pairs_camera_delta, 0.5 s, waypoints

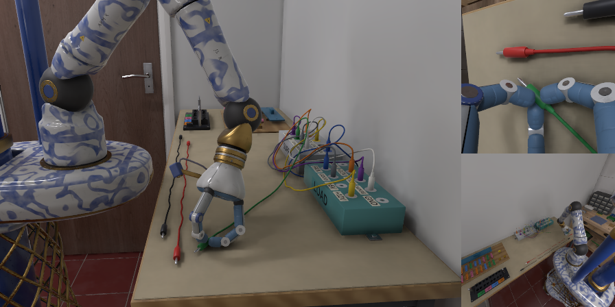R -46 164 661, -28 94 -18, 42 29 86, 9, tips 0 -12 130, 12 4 132, -12 4 132. Base. Camera 1215, 0 -95 -31

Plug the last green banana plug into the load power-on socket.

position x=+0 y=-33 z=-11 rotation rx=+1.0 ry=+2.1 rz=-1.2 grip=-9 thumb thumb_x=+0 thumb_y=+0 thumb_z=+1 index index_x=-8 index_y=-2 index_z=-4 middle middle_x=+9 middle_y=-2 middle_z=-5 | base forward=+0 left=+0 turn_left=+0.0
